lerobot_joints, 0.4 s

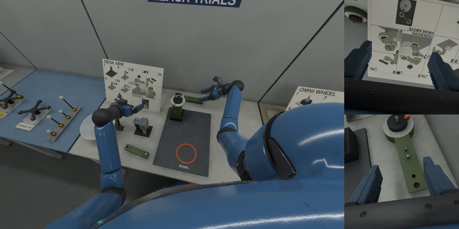R joints 40 31 74 54 -100 102, 603 -421 80, 50 61 -61, 78 -63 0, 69. L joints -11 13 119 21 -80 -19, 599 32 172, 66 -49 -57, 59 80 0, 94. Torso joints 656. Base. Camera 99 -25 712, 55 -19 -82, -33 -94 0
{"right_j1.pos": 39.8, "right_j2.pos": 31.1, "right_j3.pos": 74.2, "right_j4.pos": 53.6, "right_j5.pos": -99.6, "right_j6.pos": 101.7, "right_grip.pos": 74, "left_j1.pos": -11.5, "left_j2.pos": 13.1, "left_j3.pos": 118.8, "left_j4.pos": 20.5, "left_j5.pos": -80.2, "left_j6.pos": -18.8, "left_grip.pos": 100, "t1.pos": 656.0, "forward.pos": 0.0, "left.pos": 0.0, "turn_left.pos": 0.0}

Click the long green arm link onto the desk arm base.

{"right_j1.pos": 39.3, "right_j2.pos": 38.9, "right_j3.pos": 58.3, "right_j4.pos": 51.8, "right_j5.pos": -100.5, "right_j6.pos": 90.9, "right_grip.pos": 74, "left_j1.pos": -11.4, "left_j2.pos": 13.1, "left_j3.pos": 118.9, "left_j4.pos": 20.5, "left_j5.pos": -80.2, "left_j6.pos": -18.8, "left_grip.pos": 100, "t1.pos": 656.0, "forward.pos": 0.0, "left.pos": -0.2, "turn_left.pos": 0.0}
